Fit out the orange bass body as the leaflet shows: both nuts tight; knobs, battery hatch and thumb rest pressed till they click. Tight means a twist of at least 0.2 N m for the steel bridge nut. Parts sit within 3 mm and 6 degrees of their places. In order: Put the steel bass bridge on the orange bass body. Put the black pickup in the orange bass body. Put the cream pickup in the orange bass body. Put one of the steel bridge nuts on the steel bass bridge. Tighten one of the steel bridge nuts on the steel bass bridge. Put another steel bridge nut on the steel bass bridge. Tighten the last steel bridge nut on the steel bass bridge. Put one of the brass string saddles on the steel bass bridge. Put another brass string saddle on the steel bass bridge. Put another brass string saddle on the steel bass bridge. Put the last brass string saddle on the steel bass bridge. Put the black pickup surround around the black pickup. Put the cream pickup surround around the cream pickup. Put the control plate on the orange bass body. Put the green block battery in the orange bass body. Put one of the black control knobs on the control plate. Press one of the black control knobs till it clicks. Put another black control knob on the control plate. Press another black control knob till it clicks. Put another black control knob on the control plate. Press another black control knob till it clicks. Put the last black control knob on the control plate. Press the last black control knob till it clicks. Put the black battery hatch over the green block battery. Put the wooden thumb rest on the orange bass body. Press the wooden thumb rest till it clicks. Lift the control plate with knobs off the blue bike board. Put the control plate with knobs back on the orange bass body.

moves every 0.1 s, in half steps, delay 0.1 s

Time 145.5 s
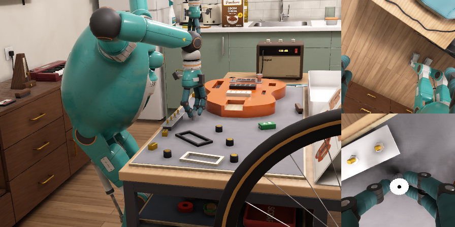C517 R514607604500600500564500577015t500484645i512515647m488516646e452528567 L528569807500600500520500402126t500575645i512426647m488426647e456507828

Rt500513495
Ri500488496m500490496
hold
hold
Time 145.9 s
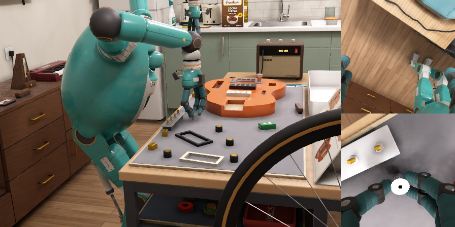C517 R514607604500600500564500577014t500484645i512515647m488516646e452528567 L528569807500600500520500402126t500575645i512426647m488426647e456507828

R504480509
R509460523500496500500
R523450552500478500500
R533448581500458502500
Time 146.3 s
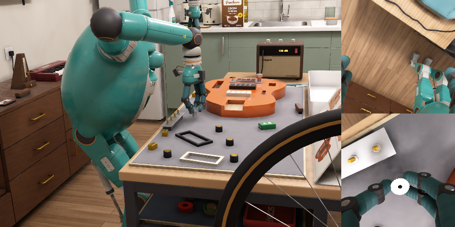C517 R516602607500600500562500579014t500484645i512515647m488516646e456529566 L528569807500600500520500402126t500575645i512426647m488426647e456507828

R540454594500432502500
R542464595500414500500e620548516
R539474590500408500500e617536531
R536478586500406500500
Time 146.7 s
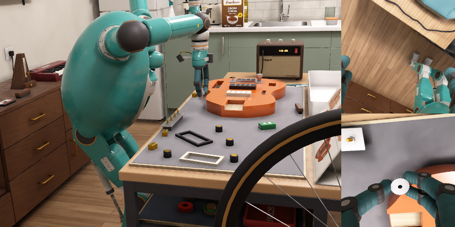C517 R524593627500600501513500599014t500484645i512515647m488516646e480540569 L528569807500600500520500402126t500575645i512426647m488426647e456507828

R536482584500406500500
R536484582500406500500
R535486580500406500500
R536486582500404500500e579496563
